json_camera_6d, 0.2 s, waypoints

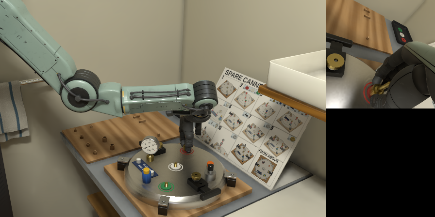R 82 122 1231, -3 91 41, -7 -41 91, 16, tips 19 37 148, 31 73 150, 8 72 150, -13 49 73. Base. Camera 696, 3 -91 -41
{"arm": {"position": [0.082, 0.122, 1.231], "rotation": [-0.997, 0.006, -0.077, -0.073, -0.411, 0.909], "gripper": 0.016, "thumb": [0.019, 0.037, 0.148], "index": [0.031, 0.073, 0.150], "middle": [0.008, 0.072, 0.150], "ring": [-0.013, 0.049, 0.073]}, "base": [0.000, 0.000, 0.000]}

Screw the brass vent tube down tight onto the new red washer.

{"arm": {"position": [0.081, 0.122, 1.231], "rotation": [-0.968, -0.126, 0.216, 0.249, -0.391, 0.886], "gripper": 0.002, "thumb": [0.021, 0.054, 0.143], "index": [0.029, 0.064, 0.147], "middle": [0.008, 0.064, 0.147], "ring": [-0.013, 0.050, 0.070]}, "base": [0.000, 0.000, 0.000]}
